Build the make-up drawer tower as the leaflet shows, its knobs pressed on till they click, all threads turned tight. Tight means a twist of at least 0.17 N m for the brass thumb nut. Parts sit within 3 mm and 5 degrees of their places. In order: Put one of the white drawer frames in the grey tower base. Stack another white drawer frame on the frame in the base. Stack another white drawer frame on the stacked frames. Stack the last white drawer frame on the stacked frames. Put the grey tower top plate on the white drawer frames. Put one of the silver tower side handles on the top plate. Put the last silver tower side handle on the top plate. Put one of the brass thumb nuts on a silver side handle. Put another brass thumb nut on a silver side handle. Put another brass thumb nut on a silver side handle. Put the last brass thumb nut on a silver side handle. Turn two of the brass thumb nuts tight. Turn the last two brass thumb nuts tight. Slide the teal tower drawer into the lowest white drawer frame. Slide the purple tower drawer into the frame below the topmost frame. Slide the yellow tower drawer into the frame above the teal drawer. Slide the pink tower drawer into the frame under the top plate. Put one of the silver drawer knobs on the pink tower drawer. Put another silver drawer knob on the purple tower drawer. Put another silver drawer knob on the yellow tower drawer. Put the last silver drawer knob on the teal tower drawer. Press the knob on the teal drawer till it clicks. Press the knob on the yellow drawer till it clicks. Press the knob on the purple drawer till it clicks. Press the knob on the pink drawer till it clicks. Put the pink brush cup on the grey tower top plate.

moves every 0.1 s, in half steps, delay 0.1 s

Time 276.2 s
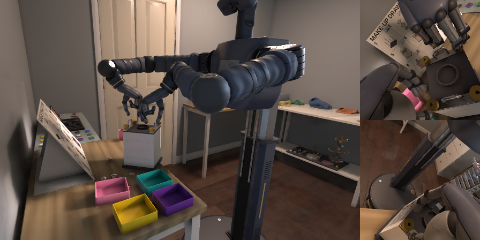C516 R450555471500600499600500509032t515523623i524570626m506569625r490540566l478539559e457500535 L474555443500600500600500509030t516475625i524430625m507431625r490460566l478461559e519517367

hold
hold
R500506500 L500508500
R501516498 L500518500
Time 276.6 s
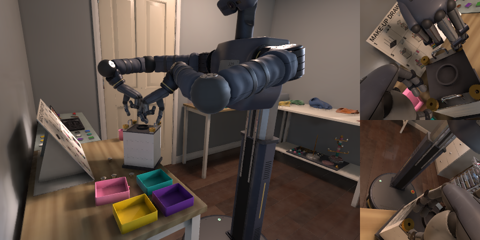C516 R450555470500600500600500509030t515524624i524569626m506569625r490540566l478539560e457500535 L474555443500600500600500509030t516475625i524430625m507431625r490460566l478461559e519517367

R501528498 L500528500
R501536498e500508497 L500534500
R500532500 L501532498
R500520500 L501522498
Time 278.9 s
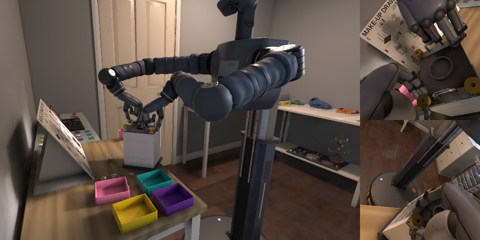C516 R450564470500600500600500509018t515530624i523563625m506563624r490540558l479540553e457503534 L474564443500600500600500509019t515471624i524437625m506437625r490460561l479461556e521522367

R502500501500502500500t500509498i499496499m500497499r499501499l500501499 L498498499500502500500t501488497l501499498
R502500501500504500500l500501499 L497498498500504500500t501489497i499504499r500499498l501499498
R503500505500510500500r499502499 L491498495500510500500t501490498m500501500r500499498l500499498
R504500508500516500500t501508498i500497499m500498499l500501499 L483498492500516500500t500491498i499503499
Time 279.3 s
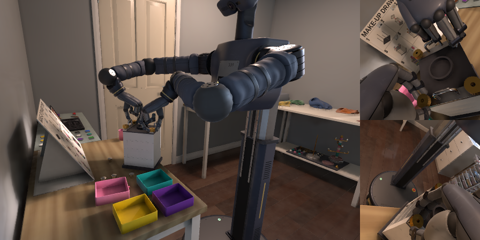C516 R450564470500600499600500508018t515530624i524563625m506563624r490541557l478541552e457503534 L474564443500600500600500508018t515470624i524437625m506438624r490459559l479460553e521522366

R507500511500522500500t502509498 L478498490500522500500r499499499e511482480
R508500512501528498500t502511497m500497499 L476500491500526500500t500493498i500502499m500500499r499498499
R508500512501530498500t502512497i499496499 L473498492500530500500i500501500r500499500
R508500512500530500500 L473498492502530501500t500494499m500499500r500500501l500500501
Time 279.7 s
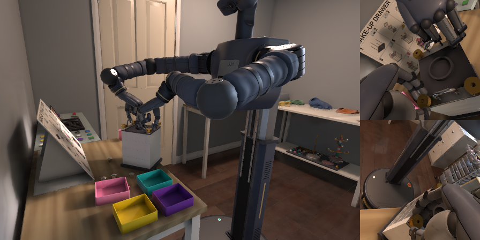C516 R451564472500600500600500492018t515529624i524562624m506562624r490543556l478542551e458503540 L471564441500600500600500493019t515471625i523437625m506437625r490458557l478459552e523519363

R510500510500530500500t502513497m500496499 L471498492500530503500t500490498i500501500m500501500r500500502
R510498510500530500500 L472500493500530500500t500488497i500503499m500502500r500500501
R511500509500528500500 L471500495500528500500t501489497r500499499l500500499
R511500509500528500500t502511497 L470498496502528501500t501491498m500501500
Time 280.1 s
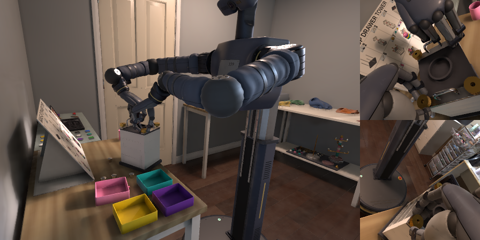C516 R452563474500600500596500471018t515530624i523562625m506562625r490543556l478542551e461504547 L465564440501600500596499471019t515472625i524437625m506438624r490458558l478459553e525517360

R511500509498530499500i500497499m500497499 L470498496502530501500
R511500506498530499500t501510498 L468498498502530501500t500492498i499501500m500499500l501500500
R512500504501528498500t501509498 L473498499500526500500r500501501l501500501e493484502
R510500503501524498500i499498500m500498499 L476498501500524500500
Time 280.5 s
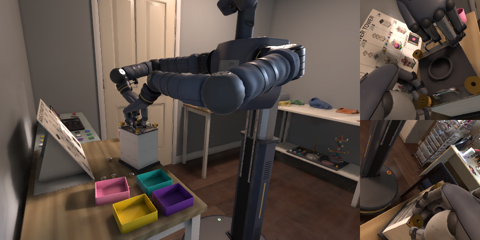C516 R454563476500600499588500452018t515529624i524562625m506562625r490543556l478542551e464504554 L460564439500600500587500452019t516472625i524438625m506438624r490457557l478459552e524515359

R509500502500518500500 L482498501500518503500
R506500502500512500500t502508498i500499500r500501500 L487500500502512501500
R504500501m500499500e504492508 L494500501500506500500i500503499m500501500
Rt502507498l500500501 Lt500491498
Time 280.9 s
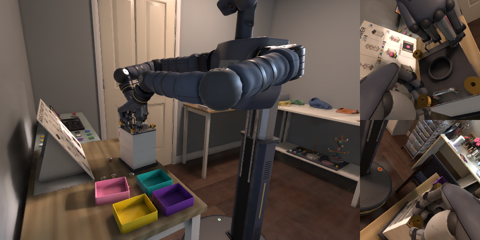C516 R455563476500600500580500440018t514529624i523562625m506562625r490543556l478542551e466504558 L456564439500600500580500440019t515472625i523437625m506437624r490458558l479459553e523513360

Ri499500500r500500501
Rr500499501l501499501
Rt502507498l501499501 Lt499492498i500502500
R501500498t501503500i501500500m500499500 Lt500496499i500501500
R498500499t500499500i501500500m500501500r500501499l499501499 L503500500t500501500i500499500
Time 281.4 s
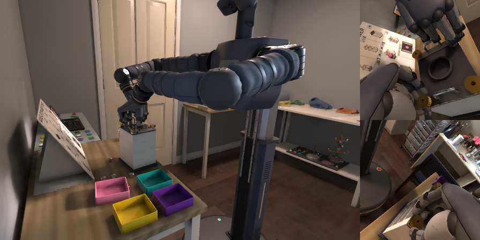C516 R456563476500600500580500439019t514528624i523562625m506562625r490542557l478541552e466503558 L456564439500600500580500440019t516472625i524437625m506438624r490458558l479459553e523513360

R497500500500470500500t500498500i501502500m500502500 L503500500500472500500t500502500i500498500m500498500e505534507
R497502500500430500500t500497500i500503500m500504500 L503500500500430500500t500503500i500497500m500496500e498552522
R498502499500404500500t500496500i500504500m500504500 L502502501500402500500t500504500i500496500m500495500
R501500498500394500500i500504500m500504500l501500501e467500420 L500500500500392500500
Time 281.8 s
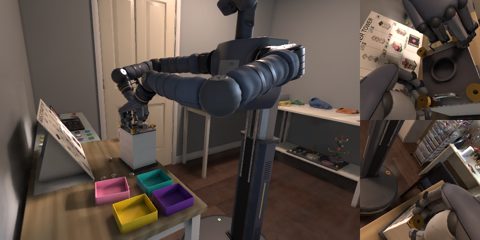C516 R455564476500600500592500460023t514526624i524564625m506565625r490543556l477542551e463503552 L456564439500600500591499459023t516474625i524435625m506436625r490458558l479459553e523519362

R500498500500414500500t501499500r500500503l500500503 L500498500500412503500r500500502l500500502
R500498500502456501500i500502500r500498506l501499504 L502498501499454502500i500498500m500498501r500502503
R500500500502488501500i500502500r500499504l501497506 Lt500499500r500503504l501503503
Rr500498505l501498503 Lr500502504l501502503
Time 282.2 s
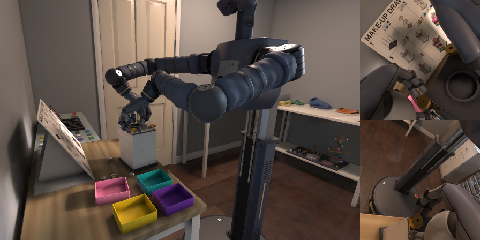C516 R455564476500600500599500516029t514524624i524568625m506569625r490543559l477542554e458503540 L456564439500600500599500516029t516477625i524432625m506432625r490459560l478459554e518523371

Rm500501500r500498504 Lr500500502l500501504
R500500500t501503500m500499500r500499504l501499503 Lt500496499i500502500m500502499r500499504
Rt501509498i499497499m500496499r500500501l501500501 Lt500491498i499504499m500504499r500499501l500499501
R499498502t500505500i500496500m500496500r500500501l501500502 Lt499494500i500505500m500505500r500500502l500500501
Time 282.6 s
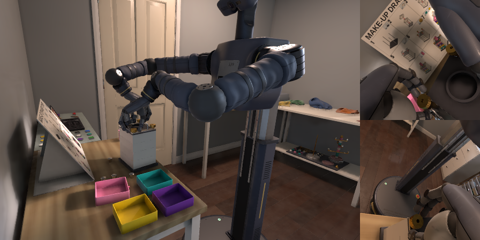C516 R455564476500600500599500516030t515524624i524569625m506569625r490540565l478539557e458503539 L456564439500600500599500517029t516475625i524431625m506432625r490460564l478461558e518523371

Rt500503500m500496500r500500501l500500501 L501500498t499500500i500504500
Rt500497501i500498501m500497501 Lt500503500i500503500m500504500
Ri500497500m500496500 Lt500499500i499500500m501500500
Ri500496500m501500500 Lt501491498i499503499m500503499r500499499
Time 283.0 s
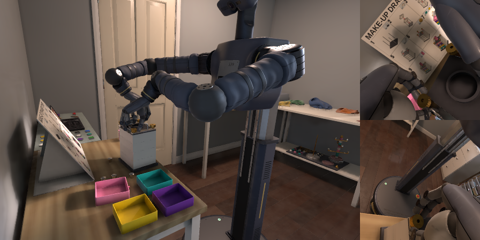C516 R455563476500600500599500516022t515528624i524565625m506565625r490540566l479539559e458503540 L456564439500600500599500516021t515473624i524436625m506437625r490460566l478461559e518523371

Rt500504499i500499500m500498499 Lt501485496i499506498m500505497r500500497l501500497
Rt501513497i499496499m500495498r500500498l501500499 Lt501484495i499508498m499507497
Rt502521494i498493497m499491496r500500497l501500497 Lt501485496i499508498r500500497
Rt501518495 L500498500t502485496r500500497l501499498
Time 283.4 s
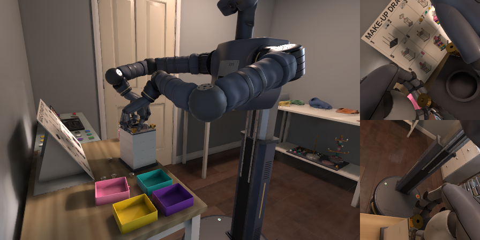C516 R455563476500600500599500516020t515529624i524563625m506563625r490540566l479539559e458503540 L456564439500600500599500516018t515470624i523436625m506438624r490460563l479461557e518523371

Ri499492498m500490497r500500497l501500497 Li499509497l501499498
R503500500500516500500t501513496i499494498m500492497r500500497l501500497 L500498500500516500500t502484495r500500497l500499498
R503500500500546500500 L500498500500546500500r500500497l500500498
R502500501500568500500r500500497l500500498e517496549 L499498502500568500500t501483495m500506498l500500498
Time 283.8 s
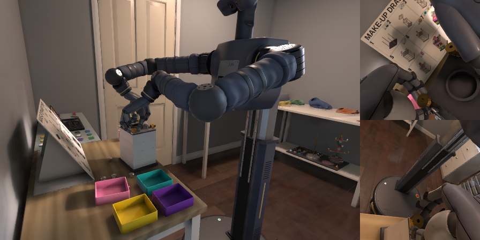C516 R455563476500600500599500512018t515530624i523562625m506563625r490540562l479539555e458503540 L456564439500600500599500512017t515469624i523436625m506439624r491460560l479460555e519523370

R500500500500576500500t502515496l500500498 L499498502502576501500t500482494i499510497r499499498l500499498
R500500500500576500500t504516496m500492497r500501497l500501498 L499498502502576501500t498480493
R500500500498576499500t506518494i499494498m500491496 L499500502500578500500l500499499e514478476
R500500500497560500500t505509498i499497499m500495498r500500499 L500498503502562501500t496490497i499506498m500502499
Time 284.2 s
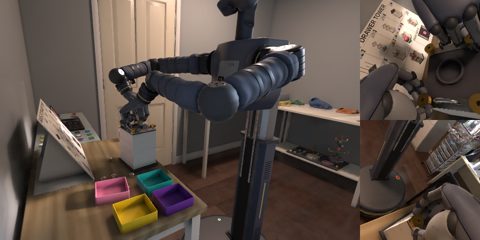C516 R455564476500600501592500461017t510530624i523562624m506563625r490540559l479539553e463503552 L456564439500600500592500462016t521469624i523436625m505441624r490459557l479459552e523520362

R500500503500530500500t501499500i500499500m500501500r500499501l500499501 L500498503502530501500t499500500i500501500m500499500r501501501l500501501
R500498503500508500500t502497501i500501500m500503501 Lt500502500i499500499m500497500
Rt502496501i500502500m500504501r500500501 L502500504500502500500t499503500i500499500m500495501
R502500501t502496500i500503500m500505500 Lt499504500i500497500m500495501
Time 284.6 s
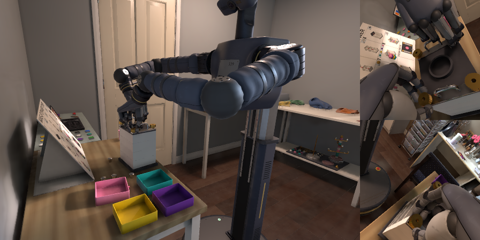C516 R455563476500600500578500438019t509529624i524563625m506563625r491540559l479539553e466503558 L456563439499600500579501438018t520470624i524434625m505440624r491460558l478460553e524518360

Lt500503500i500497500m500497500
Rt501498500m500503500r500500502l500500501 Li500499500m500498500
Rt502498500i500502500r500500503l500500502 Lt499501500m501496500r500500502l500500502
R498500499500484500500t503499500r500500504l500501504 L501500498500484500500t497501500i500499500m501496501r499500503l500500503
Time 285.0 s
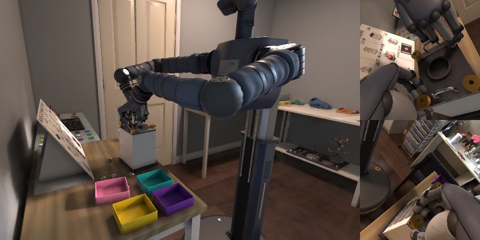C516 R455563476500600500578500438026t511526624i524566625m506568625r491540560l479539553e466503558 L456563439500600500578500438025t519474624i523432625m505436624r491460558l478460553e524518361

R500500500500454500500t503499500i500502500m500501500r499501503l500500503 L501500498498454499500t497501500i500499500r499501503l500500503
R500500500500432500500r499501503l500500503 L500500500498432499500t497501500m500498501r500500502l500500503
R500500500500424500500r500500502e470500438 L500500500500424500500m500499500r500500502
R500500500500424500500r500500502l501500502 L500500500502424501500r500500502e477512535
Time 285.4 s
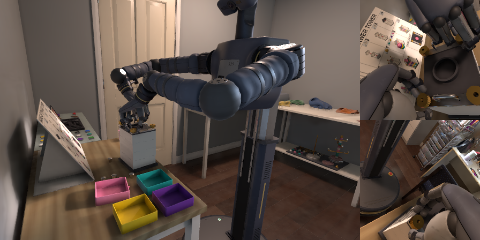C516 R455564476500600500593500462029t514525624i524568625m506569625r490540564l478539557e463504552 L456564439500600500593499462028t516475624i524431625m506432625r490461562l478460556e523520362

R500500500502424501500 L503500500500424500500r500500502l500500501
R500500500502440501500 L502498501500440500500r500500502
R500500500500470500500 L502500501499468502500l501500501
L500500500r500499502l501501502
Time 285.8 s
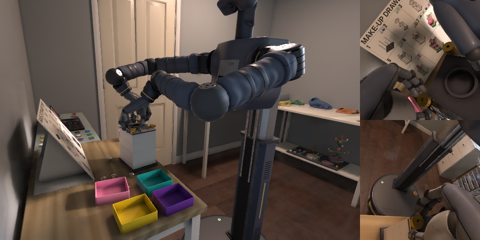C516 R455564476500600500599500514029t515525624i524569625m506569625r490540566l479539559e458503540 L456563439500600501599500513029t515475624i523431625m506431625r490461564l478460558e519523370

L502500501498500499500l501501501
hold
hold
Rt500501500i500501500m500499500 L498500499t500498500i500501500
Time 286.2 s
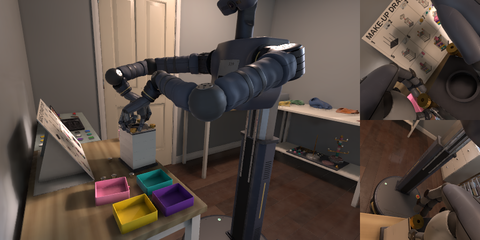C516 R455564476500600500599500517029t515525624i524569625m506569625r490540566l479539559e458503540 L456563439500600500599500517029t515475624i523431625m506431625r490460566l479461559e518523371

Rt501507499i499498500m500497499r500500499l500500499 Lt500493498i500503499m500503499r500500498l500500499
Rt500504500i500494500m500495500r500500501l500500501 Lt500496500i500504500m500504500r499500500l500500501
Ri500492501 L500500500r500500501l500500501
Rt500497501i500497501m500496501r500500501l500500501 Lt500504501i500503501m500503501r500500501l500500501
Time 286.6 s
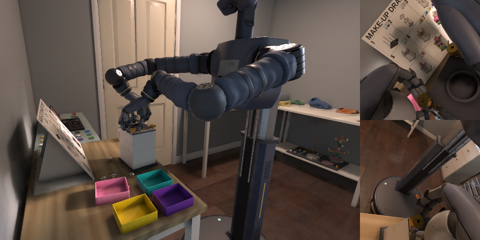C516 R455564476500600500599500517024t515528624i523567625m506566625r490540566l479539559e458503540 L456563439500600500599500517023t515471623i523434625m506433624r490460565l479461559e518523371

Ri500497500m500496500 Li500504500m500504500
Rt501506499i499498499m500498499r500500498l500500499 Li500505500m500504500
Rt501513497i499495498m500496498r500500497l501500497 Lt500492499i500503499m500502499r500500499l500500499
Rt501518494i499493497m499493496r500500497 Lt501483496i499506498m500504498r500500497l500500497
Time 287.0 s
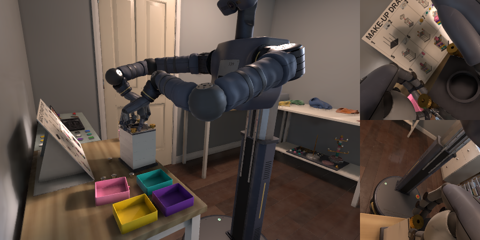C516 R455564476500600500599500517021t515527624i524563625m506563625r490540566l479539560e458503540 L456563439500600500599500517023t515475624i524436626m506438625r490460566l479461560e518523371

Rt501516495i499492497r500500497l501500497 Lt502478493i498509496m500507496l501500497
Rt501517495i499491497m500491496r500500497l501500497 Lt502481494r500500497
R501498498500504500500m500491497r500500497 L500500500500504500500t502487497i499508498m500505498r500500497l501499497
R501498498500526500500r500500497l500500498 L500500500500526500500
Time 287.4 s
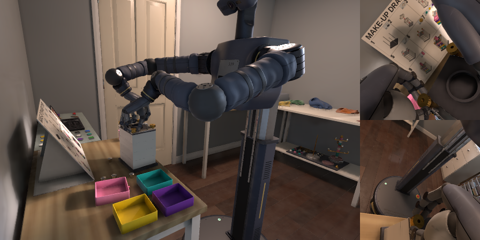C516 R455564476500600500599500517017t516530624i524562625m506563624r490540562l479539556e458503540 L456564439500600500599500517017t515469623i523436625m506439624r490460563l479461557e518523371

R501498498500550500500r500500497l500500498 L500500500500550500500r500500497
R501498498500564500500t501518494i498491497m500490496l500500498e517496547 L502500501500564500500r500500497l500500498e522484459
R501498498500566500500t503519494r500501497l500501498 L502500501500566500500
R501498498500564500500t505519494 L502500501503566500500t497485496i498510497r500499497l500500498
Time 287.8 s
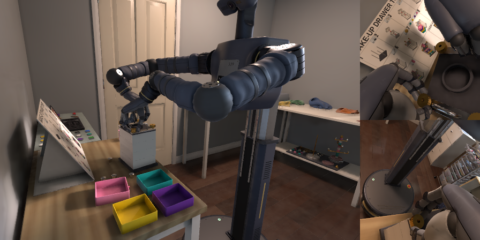C516 R455564476500600500599500486017t513530624i524561625m506563625r490540559l479539553e460504546 L456564439500600499599500487016t518469624i524436625m506439624r490460560l479460554e521521366

R500498500498560499500t505514496i499494498m499492497 L500500503503560500500t496488497i499508498r500499499
R500498500497540500500t503505499i500498499m499497499r500499501 L502498501502538501500t497496499i500503499m500501500r500500501l501500500
Rt503499500i500501500m499500500l500499501 L502500501500516500500t498501500i501500500m500499500l500500501
Rt503497500i499503500m500502500 L502500504500504500500t499502500i500498500m500497500
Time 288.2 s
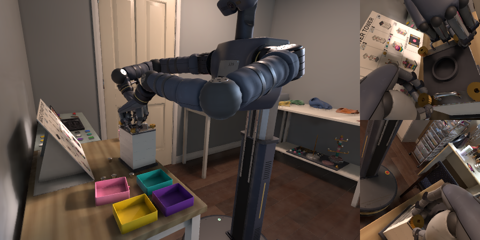C516 R455564476500600500586500449016t509530623i525560624m507563625r490541557l479540552e465504555 L456564439500600500586500450016t520469624i524435626m505440624r491459558l479460552e524519361

R500500500t503496500i499503500m500504500 Lt499504500i500498500m500495500
Rt502496500i500503500m500504500 Lt500504499i499496499m500495500
Ri500503500 Lt500503500i500497500
Ri500503500m500502500r500500502l501500502 Lm501497501r500500501l500500501
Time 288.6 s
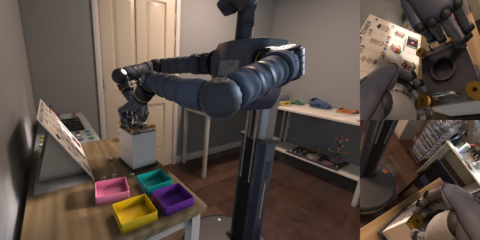C516 R455563476500600499585500448024t512526623i524565625m506567625r490540558l478539553e465504556 L456564439500600500585500448024t519473624i524433626m505436624r491460559l479460553e524519361

R500500500500494500500t502499501 L500500497500494500500t498501500i500499500m501497501r500500502l501501502
R500500500502460501500i500502501r500501504l500501504e484496469 L501500498500460500500t497501500l501502503
R500500500502424501500t502500501m500501500r500500504l500500504 L503500500500424500500m500498501r500500502l501502503
R501500498500406500500r500500504 L501500498500406500500r500500502l500500502e471512543
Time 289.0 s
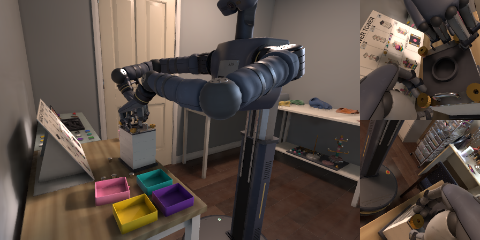C516 R455564476500600499591500458029t513524624i524568625m506568625r491540561l479539555e464504553 L456564439500600500591500458029t517475624i524430625m506432625r491460561l479461555e524519362

R500500500501410498500t501500500i500501500 L500500500500410500500t499500500l500500502
R500500500501442498500r500500502l500500502 L499498502499442502500r499500502
R500500500502478501500 L502498501499476502500t499500500r499500502l500500502
Lr500500502
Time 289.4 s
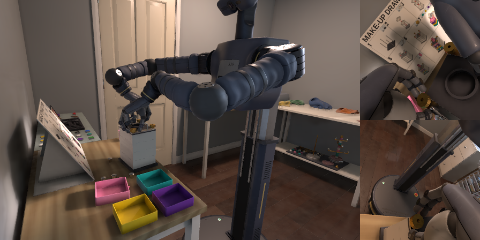C516 R455564476501600500599499515030t515524624i524569626m506569625r491540565l479539559e458504540 L456564439500600501599500514030t516476624i524430625m506431625r491460563l479462558e518522370

Lr500500502
L500500500
hold
Rt500499500m500501500 Lt500501500m500499500
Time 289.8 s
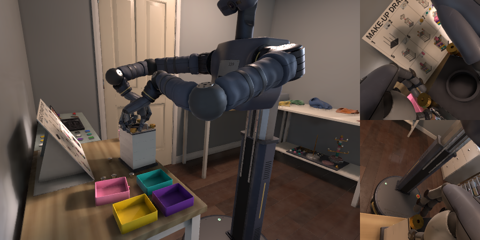C516 R455564476500600500599500517030t515524624i524569625m506569625r491540566l479539560e458504540 L456563439499600500599501517030t515476624i524430625m506431625r490460566l479462559e518522371

hold
R500486500e498488499 L500486500
R500462500e499478502 L500464500
R487452497500506500500t500501500m500499500e499476502 L513452503500506500500t500499500
